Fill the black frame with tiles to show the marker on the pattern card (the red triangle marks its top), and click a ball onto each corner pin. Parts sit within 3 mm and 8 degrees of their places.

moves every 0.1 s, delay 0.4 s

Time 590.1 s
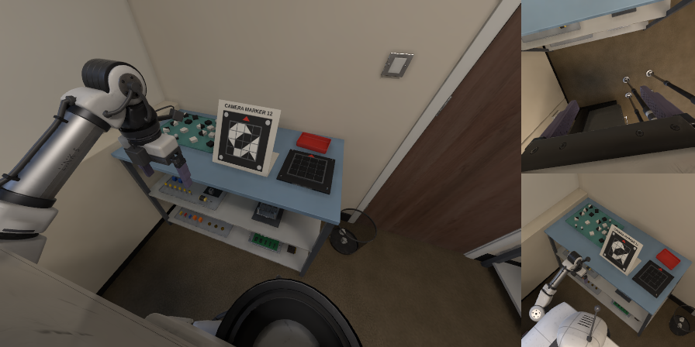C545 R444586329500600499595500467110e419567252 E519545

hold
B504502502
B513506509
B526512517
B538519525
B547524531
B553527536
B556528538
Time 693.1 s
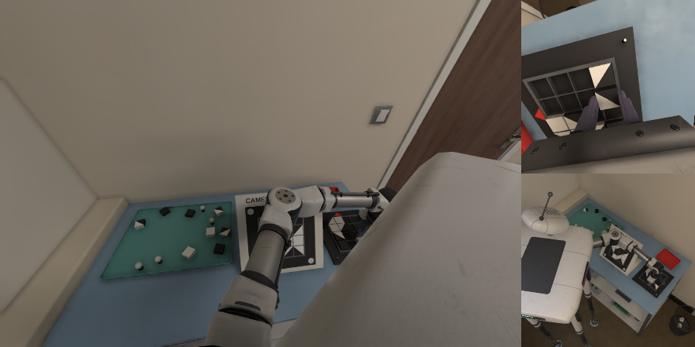C536 R605661348499600499511499401035e517589330 E460537

hold
R500500500500500500515
R500500500500500500512
hold
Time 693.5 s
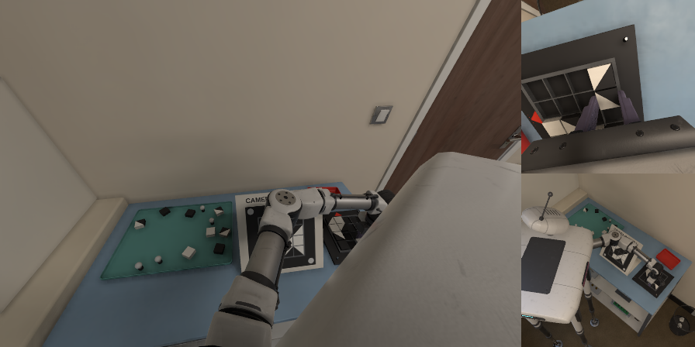C536 R605664348499600499511499401035e517590330 E460537

hold
hold
hold
R500495499
R499485497
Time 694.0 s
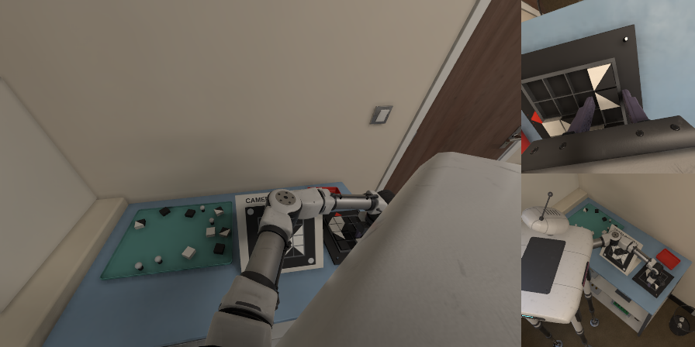C536 R605664348499600499511499401047e517590330 E460537

R490476490500502500500e486484505
R474470479500503500500e469478509
R459470473500504500500e454480510
R451474470499505500500
R447479470499506500500e445485503
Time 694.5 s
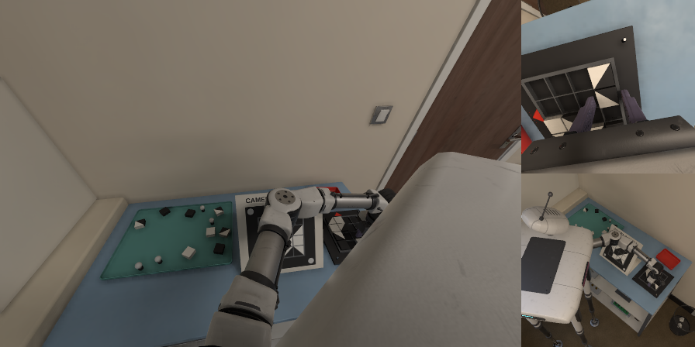C536 R604661347499600499511499401047e517589330 E460537

R444481471499506501500e445485500
R442480474499506501500e444486496
R442480476499507500500e443486492
R441483477499507501500e443489488
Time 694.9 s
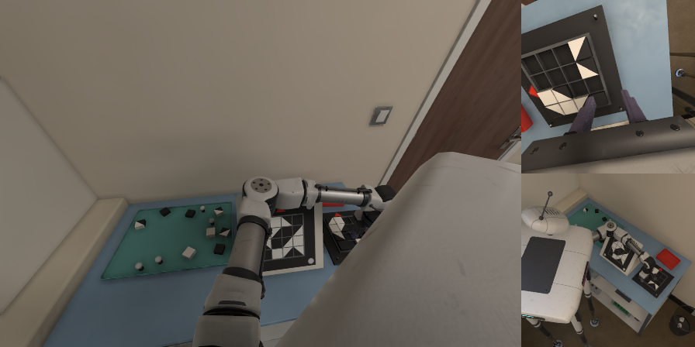C536 R590650337500600500506500400047e500582333 E460537

R440483480500507501500e441489483
R439484483499507501500e440492478
R438485485499507501500e438493472
R438486488499507500500
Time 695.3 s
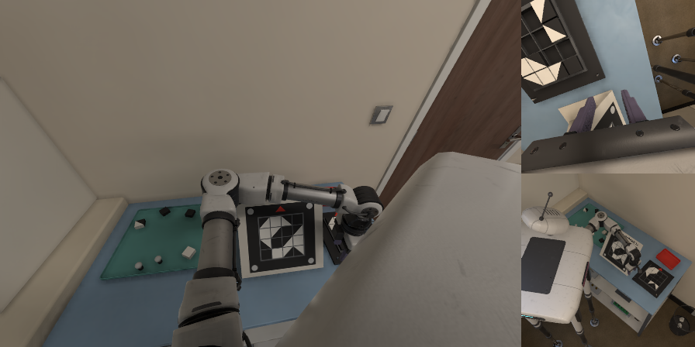C536 R563639325500600500495500400047e469574331 E460537

R437488491500507500500
R435491494500507501500
R435494497499507501500e444504446
R435497500499506501500e447506440
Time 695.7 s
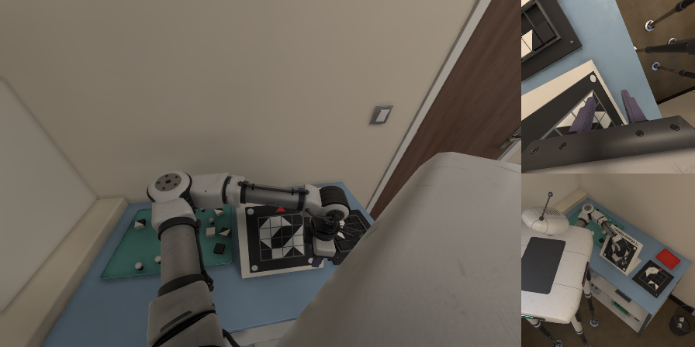C536 R538632318500600500485500401047e443571319 E460537

R435500503500506500500e454511436
R435504506500506500500e461514435
R435507510500505501500e470514439
R437511513500505501500e478512444
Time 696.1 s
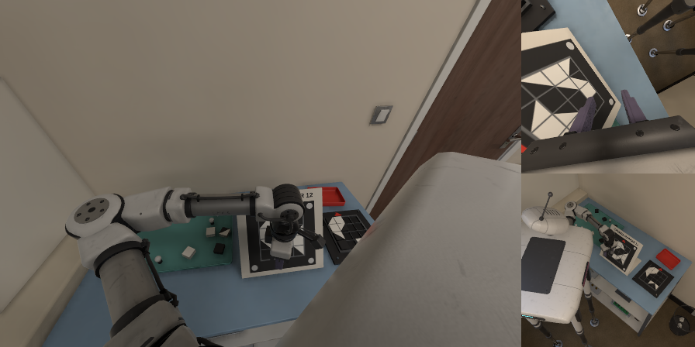C536 R514629316500600500476500403047e425572303 E460537

R438515515500504501500e486512453
R440518518500503501500e489515460
R442521520500503501500
R444526522500503500500
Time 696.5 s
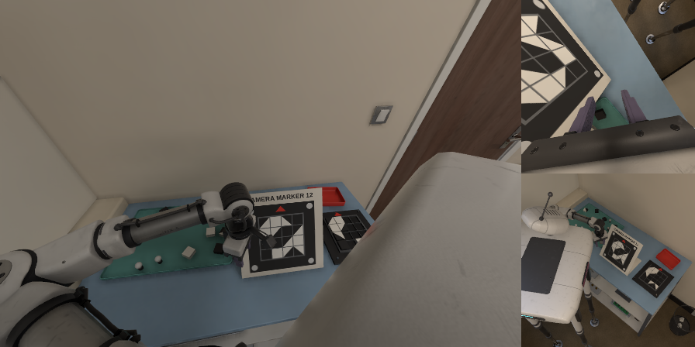C536 R487630319501600500469500405047e407578276 E460537

R445528524500502500500e499511487
R449531525e499510492
R455532524501501501500e501512500
R464529520e501511502
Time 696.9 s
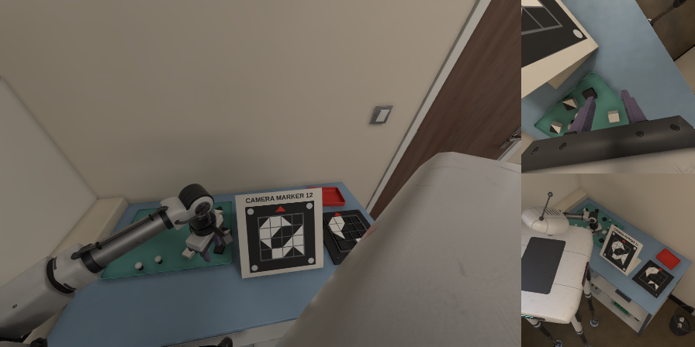C536 R460639327501600499463499407047e402586257 E460537

R476522515e502509506
R487512510
R496505504
hold
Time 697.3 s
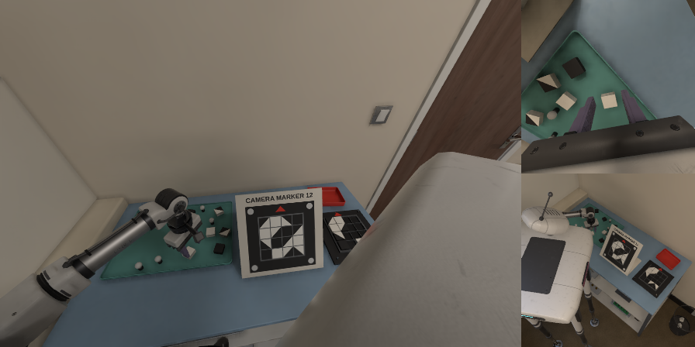C536 R439652337501600499461499408047e402590255 E460537

hold
hold
R500507501
R499514501
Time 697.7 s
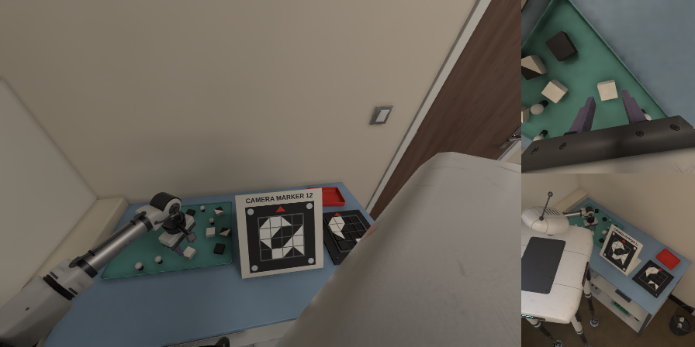C536 R435657340501600499461500408047e402592256 E460537

R500517501
R500515501
R500511500
R500508500
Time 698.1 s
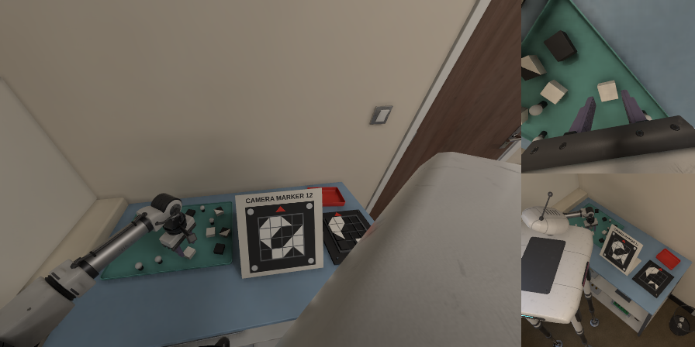C536 R435660340501600499461500408047e403594256 E460537

hold
R500501500
R500500500500500500460
R500500500500500500460
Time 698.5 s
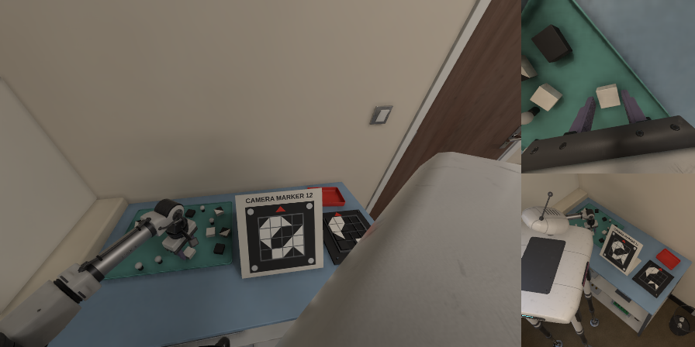C536 R435665341501600499461500408047e403597256 E460537

R500500500500500500460
hold
R500500500500500500460
hold
hold
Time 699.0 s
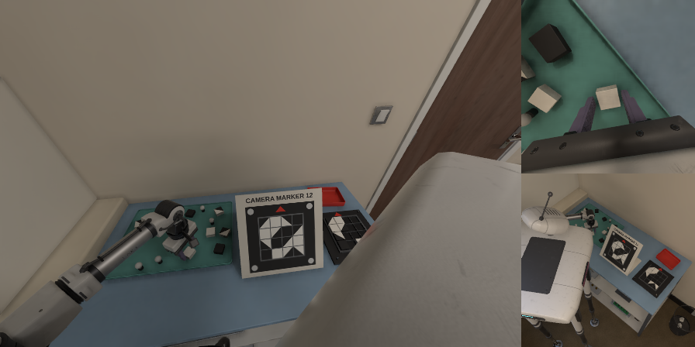C536 R435665341501600499461500408040e403597256 E460537

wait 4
R500490500
R501477499
R506461493500501500500e497480496
R514450487e497473495
R525447483500502500500e498472496
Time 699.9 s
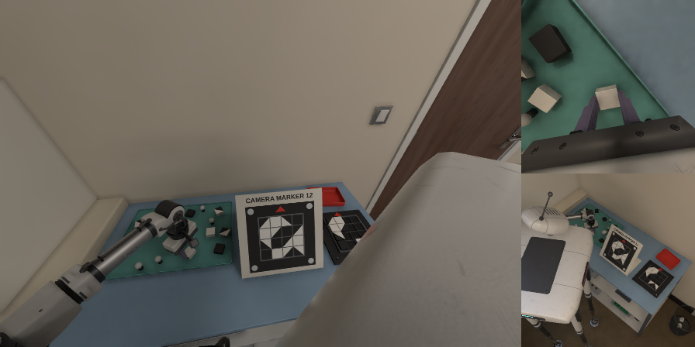C536 R435665341501600499461500408035e403597256 E460537

R534450482e499475500
R542455481
R547460481
R551464481e504479518
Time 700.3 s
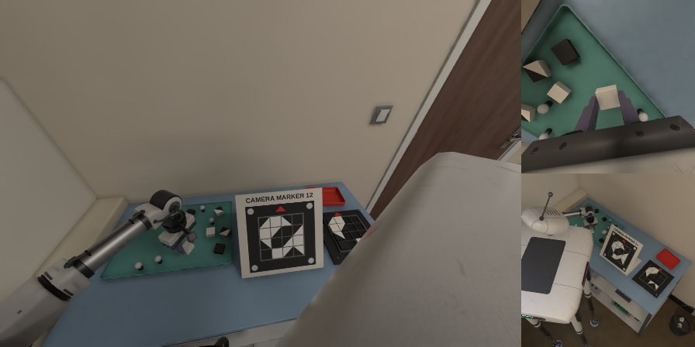C536 R437650338500600500460500408035e402589254 E460537

R554467482499499500500e506477525
R556470484499498500500e508475530
R558473485499497499500e512476536
R560477487499497499500e516476542
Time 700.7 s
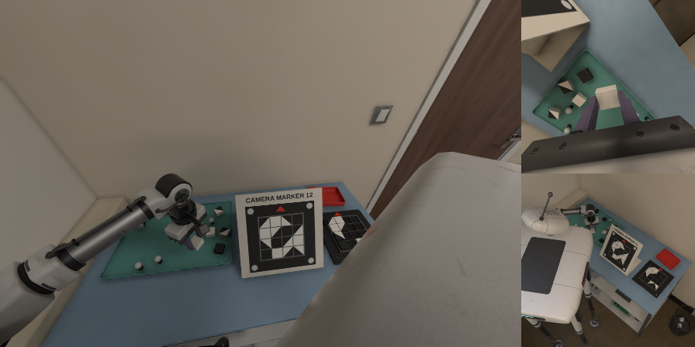C536 R453630330500600500459500409035e402579256 E460537

R562481489500496499500e522475547
R564486492500495499500e528474551
R564490494499494499500e535474553
R565495496499494499500e542476553
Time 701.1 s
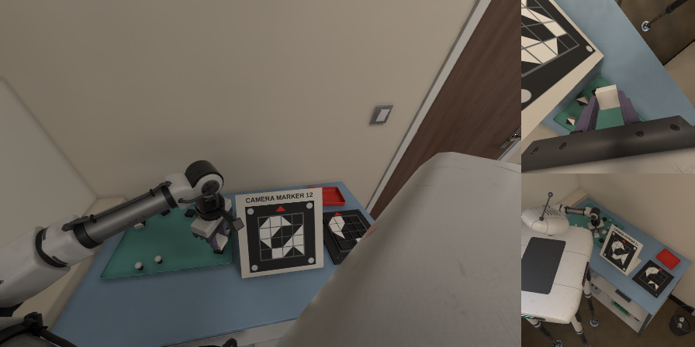C536 R479616322499600500462499408035e407566272 E460537

R566499499500493499500e548479552
R565504502500492499500e552496555
R565508505500492499500e555507554
R564514508500492499500e558505546
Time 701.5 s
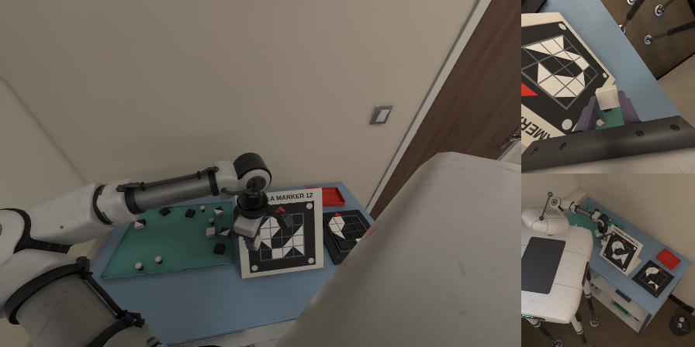C536 R502611319499600499467499405035e417558289 E460537

R562517510500492499500e559500537
R560521513501491499500e558502531
R559524516501491499500e558507527
R557527519500491499500e557513523
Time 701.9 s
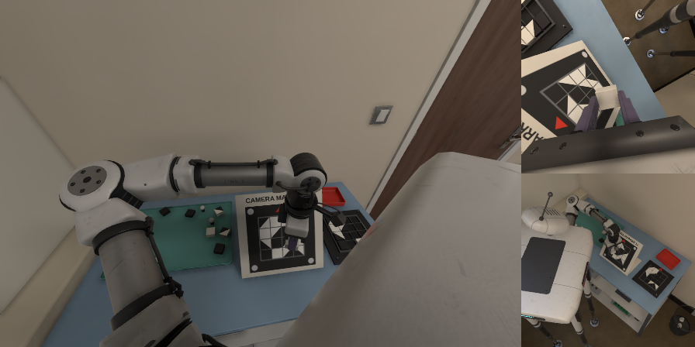C536 R532613320499600499479499402035e445554315 E460537

R555529521500492499500e555517519
R552532523501492500500e553519515
R550534524501492499500e551521511
R548537526501492499500e548525508
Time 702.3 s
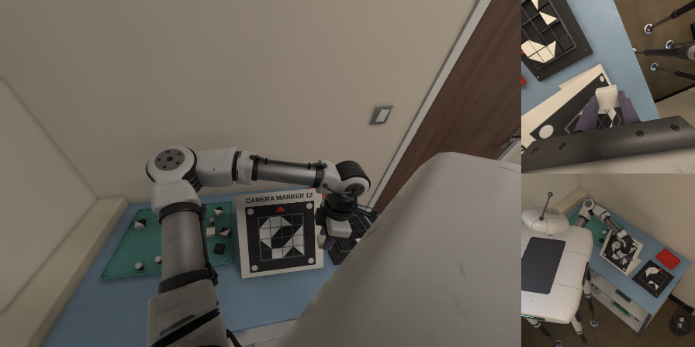C536 R553621324499600499490499401035e463555325 E460537

R544539527501493499500e546527505
R539542527501494500500e542528502
R532541525501496500500e537528500
R522533518501497499500e525522499
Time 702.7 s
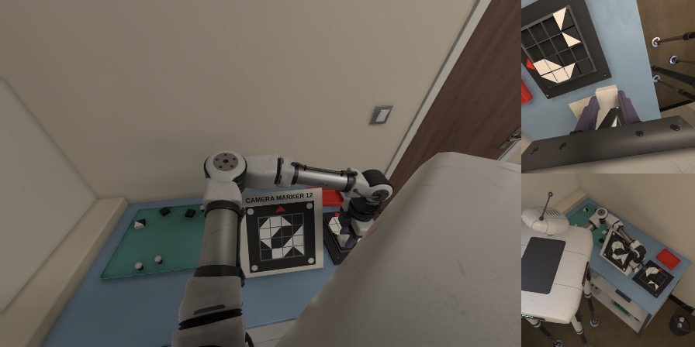C536 R575634333499600499501499400035e486563331 E460537

R513522512e515515499
R505511506e507508500
R502504502500500500500e503502499
hold
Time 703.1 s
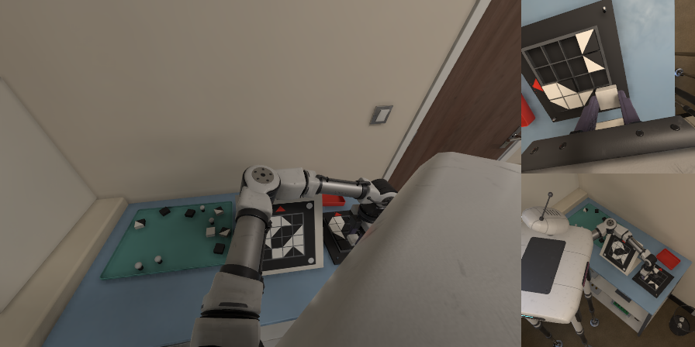C536 R593652344499600499510499401035e506576332 E460537

hold
R499504501
R499511500
R499512500
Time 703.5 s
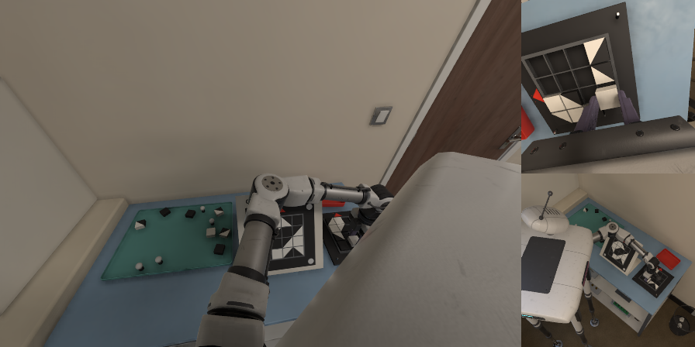C536 R595656347500600499511499401035e508578332 E460537

R500510499
R500509499
R500508500
R500506501
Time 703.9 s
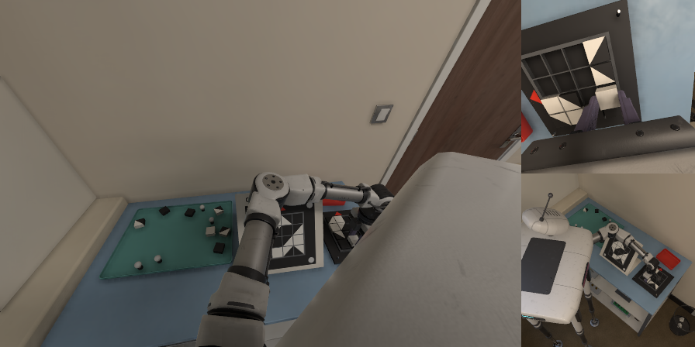C536 R595658347499600499511499401035e508579332 E460537

R500505500
hold
hold
R500501500500500500514
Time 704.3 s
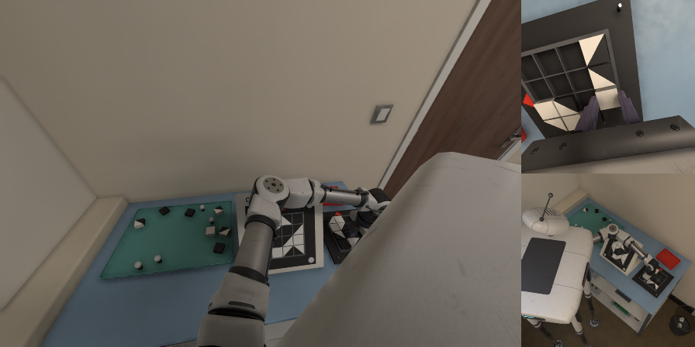C536 R595661347499600499511499401035e508581332 E460537

R500501500500500500512
hold
hold
R500498499
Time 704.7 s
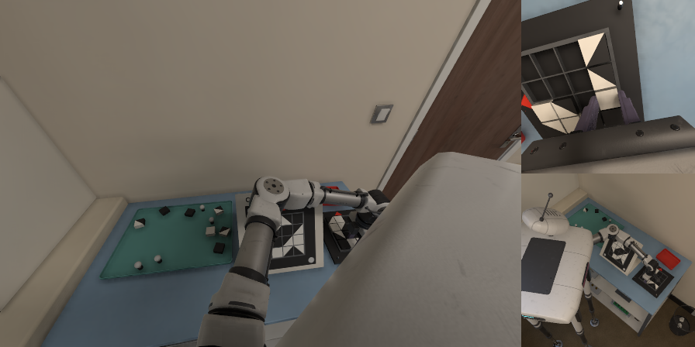C536 R595662347499600499511500401035e508581332 E460537

R500489497500499500500
R497479493e493484500
R486467484500497500500e481474501
R472461475500496500500e467472502
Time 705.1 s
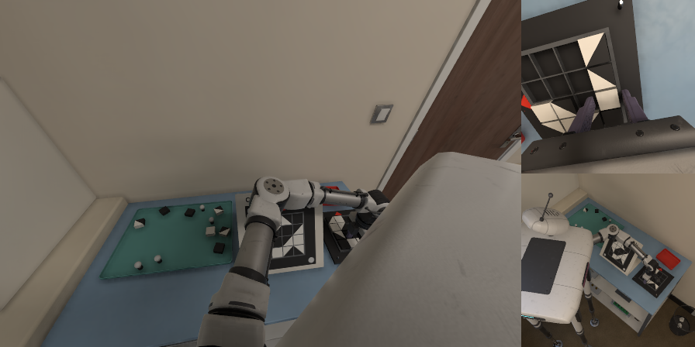C536 R595662347499600499511500401047e508581332 E460537

R460462470499496500500e456472501
R452469468499496500500e450474498
R446475470e446477494
R443477472499498501500e444479490
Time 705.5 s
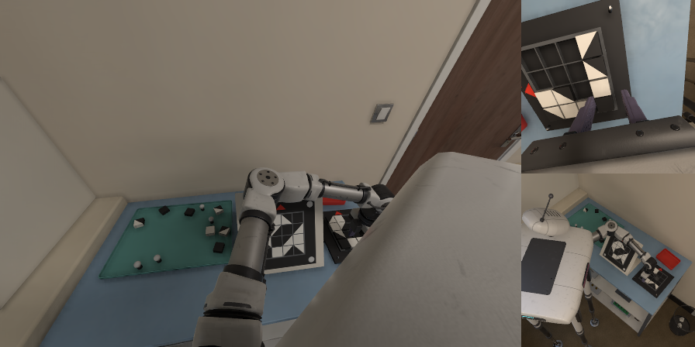C536 R591651342500600500514500401047e505575332 E460537

R441479475499498501500e442480485
R439482477e440482480
R437485480e438486475
R436487483e436490470
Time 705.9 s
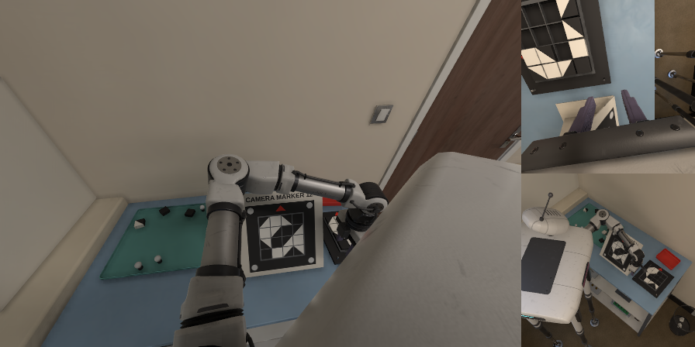C536 R570639329500600500519500402047e484564332 E460537

R435489486e436495464
R434492489500501500500e436498456
R433495492500503500500e436501448
R433497495499503501500e441505444
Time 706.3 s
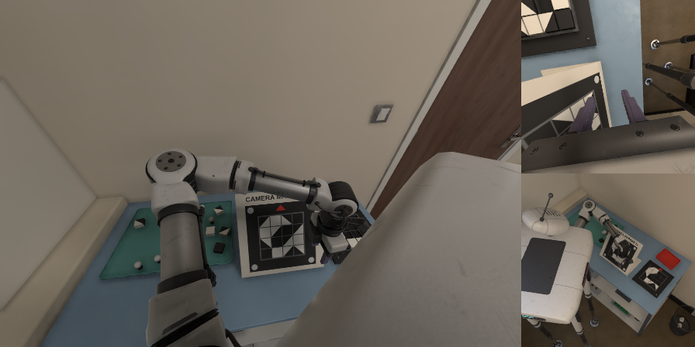C536 R542631320500600499520499402047e452555320 E460537

R433500498499504501500e446509439
R433503502500504501500
R433507507500505500500
R435511512500506500500e470517442
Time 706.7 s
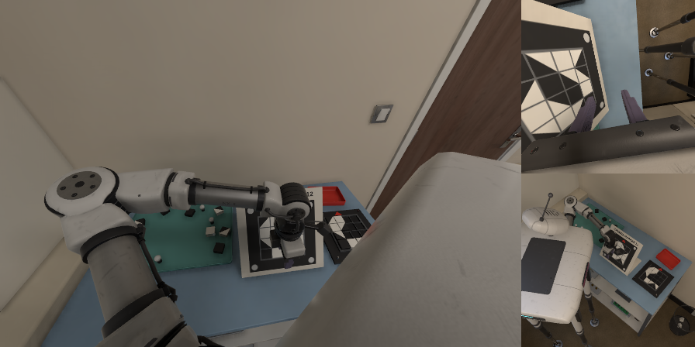C536 R517628316501600500518500402047e432555305 E460537

R438516518500507501500e480516454
R443521523500508501500e487518468
R451528531500509501500e493521487
R460534538500510501500e497521503
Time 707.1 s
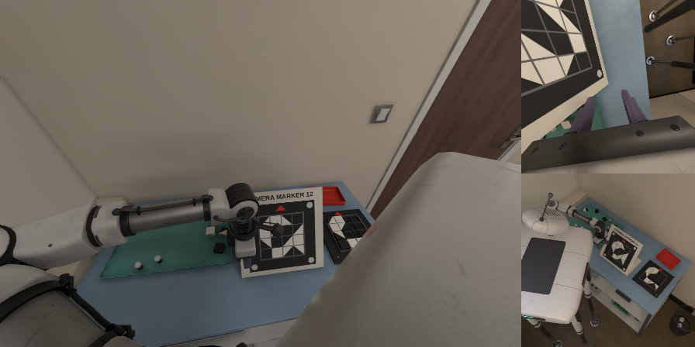C536 R490630318501600499511499401047e411561279 E460537

R474539541500510500500e502522518
R486539540501509500500
R495531531501506501500
R500521520501504501500
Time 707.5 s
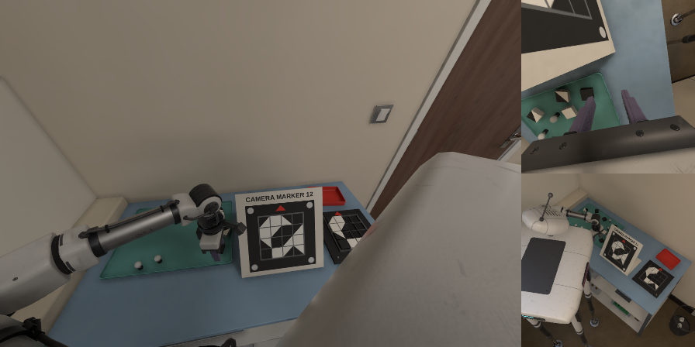C536 R466642331501600499497499400047e405571266 E460537

R502510510
hold
R500500501
hold
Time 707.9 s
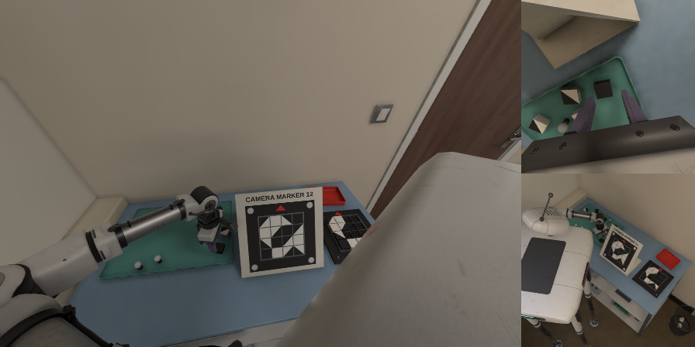C536 R463654343501600498488499401047e406578273 E460537

R500501501
R501507500
R501514500
R500516500
R500515500
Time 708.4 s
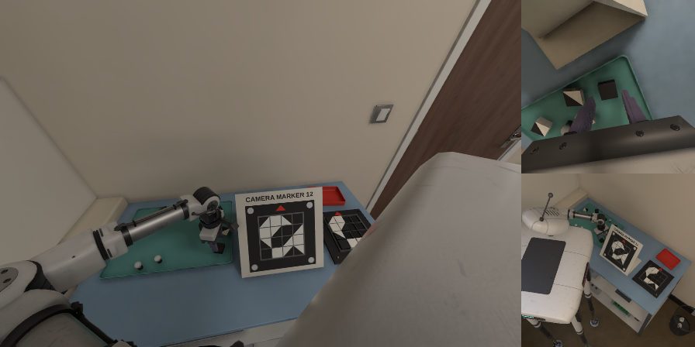C536 R463656344500600499487499401047e407579275 E460537

R500511500
R500508500
hold
hold
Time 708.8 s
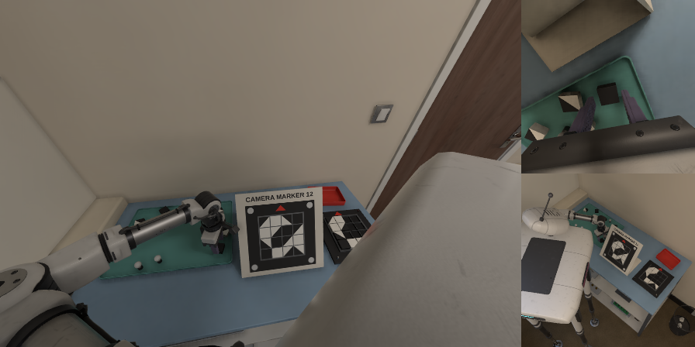C536 R463661344501600499487499401047e407582276 E460537

R500500500
R500500500500500500460
R500500500500500500460
R500500500500500500460
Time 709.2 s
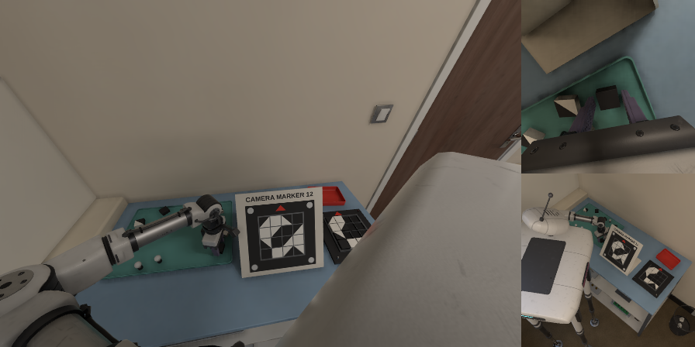C536 R463664344500600499487499401047e407584276 E460537

hold
R500500500500500500460
R500500500500500500490
R500500500500500500490
R500500500500500500490
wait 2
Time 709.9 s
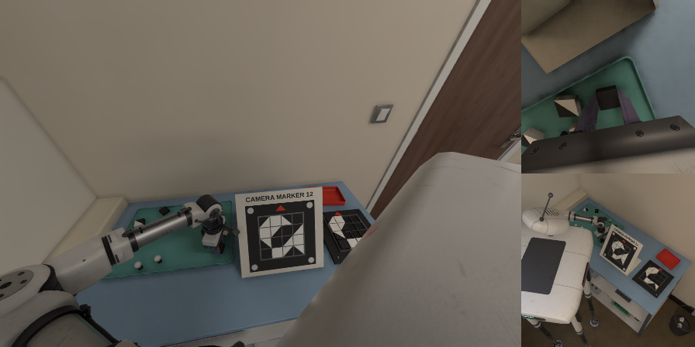C536 R463664344500600499487499401035e407584276 E460537

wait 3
R500489500e499491499
R499476498
R497460489500501500500
R497450478e495471478
R505444472500502500500e495467475
R516445469e499469481
R529451468499501500500e502472491
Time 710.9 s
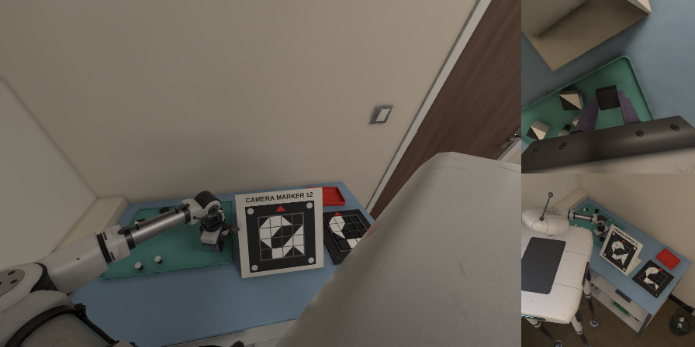C536 R463655342500600500486500401035e406579273 E460537

R539458469e506474502
R548465473e510476516
R556472478e515478530
R562480484e522478543
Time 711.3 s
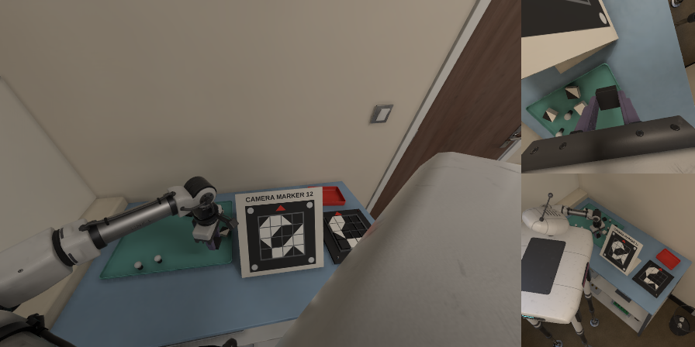C536 R468632330500600500485500401035e405566265 E460537

R565487489499499499500e531479552
R567492495499498499500e535495562
R568497499500498499500e542503566
R568503503500497499500
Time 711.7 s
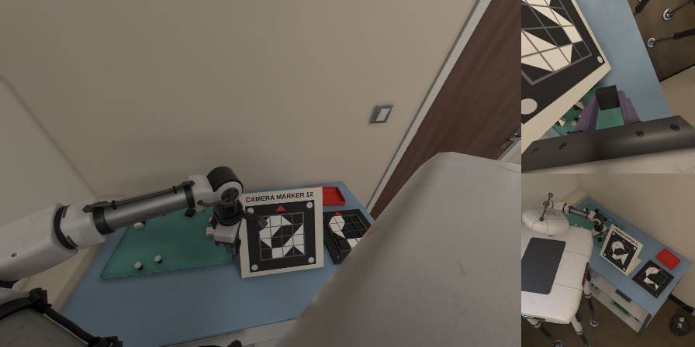C536 R490620321500600500485500401035e412556276 E460537

R567506505
R567508509500497499500e558512554
R565511512500497499500e561518548
R564514515500497500500e561512539
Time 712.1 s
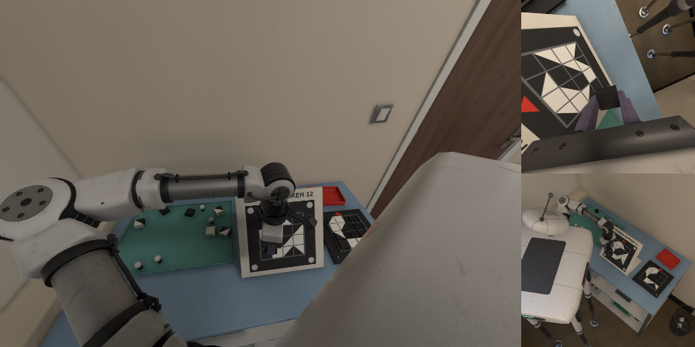C536 R518618319500600499488499401035e430553302 E460537

R563516518501497500500e562509531
R562517520501496499500e561509524
R561519523501496499500e559512519
R558521527501496499500e559516515
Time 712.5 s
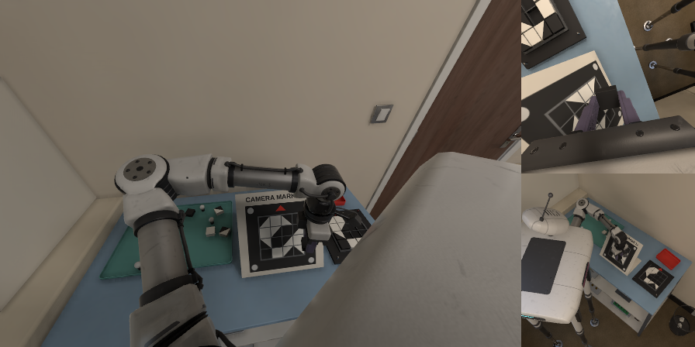C536 R545623324499600498492498400035e455557322 E460537

R556522529500496499500e558518511
R554523533501495499500e555517506
R551525536501495499500e553519502
R547526541501495499500e552522499
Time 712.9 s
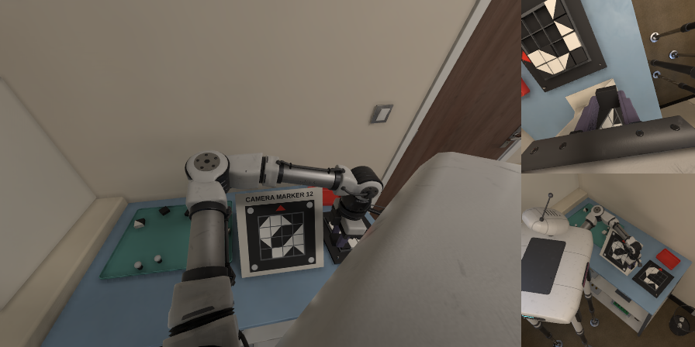C536 R570631333499600499497499400035e481563331 E460537

R542527545501495500500e551524495
R532531546501495500500e545527493
R522532544501496499500e538525492
R510526535502497499500e525519494
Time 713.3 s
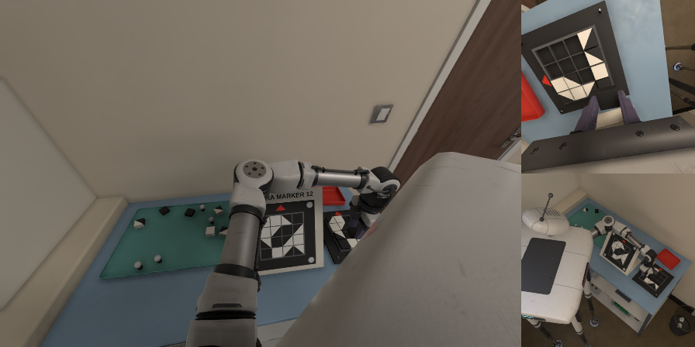C536 R590639345499600498504498400035e498568332 E460537

R503518524502498500500
R500509513501499500500
hold
hold
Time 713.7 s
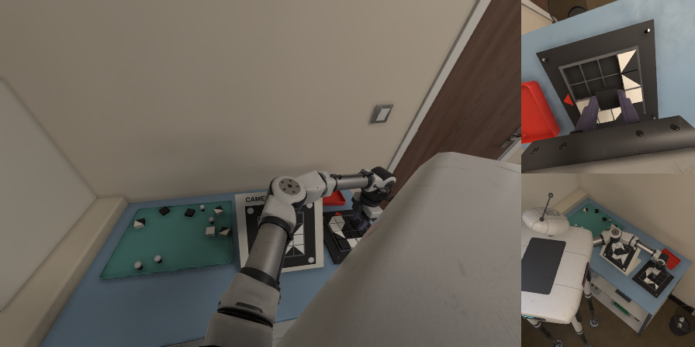C536 R602653364499600498510498401035e521581329 E460537

hold
R499505500
R500510500
R500511500
R500508501
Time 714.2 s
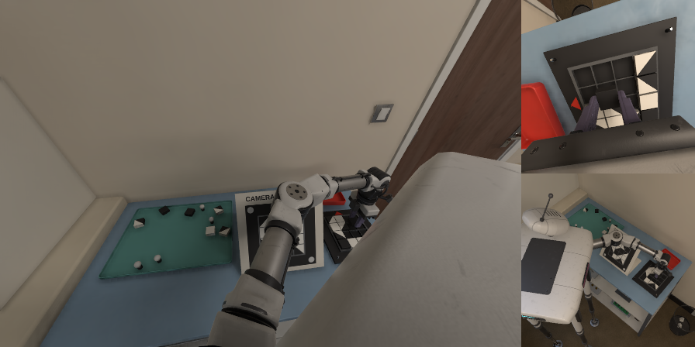C536 R602655367499600499511499401035e522582328 E460537

R500508500
R500508500
R500506500
R500504500
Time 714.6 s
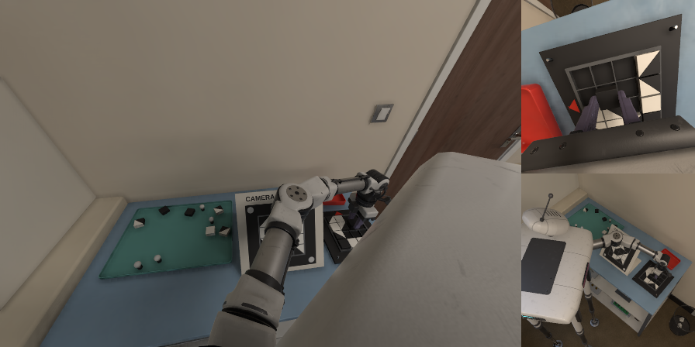C536 R602658367499600499511499401035e523585328 E460537

hold
hold
hold
R500500500500500500515
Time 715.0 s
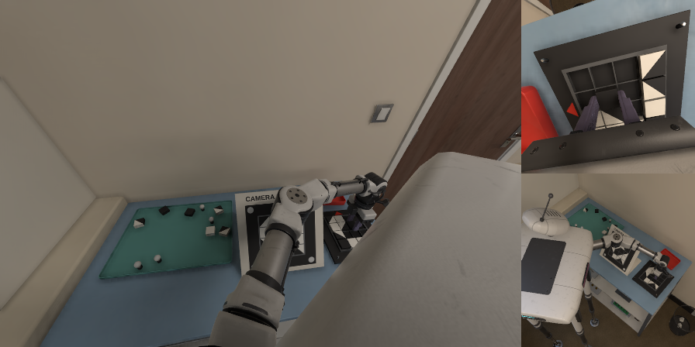C536 R602661367499600499511499401035e523586328 E460537

R500500500500500500512
hold
hold
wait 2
R500495501
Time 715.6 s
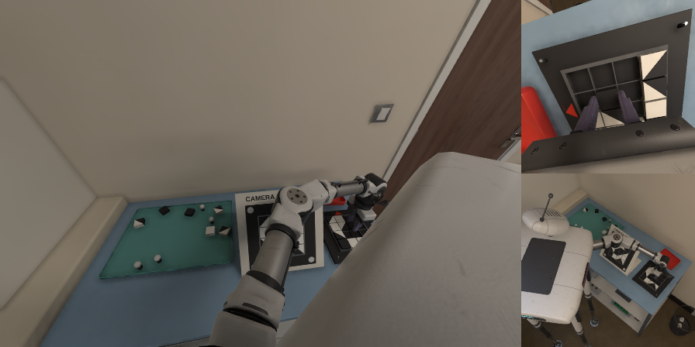C536 R602662367499600499511499401039e523586328 E460537

R499486504
R491475511500501500500e494485503
R479467521500503500500e486481505
R465467528500504500500e476482508
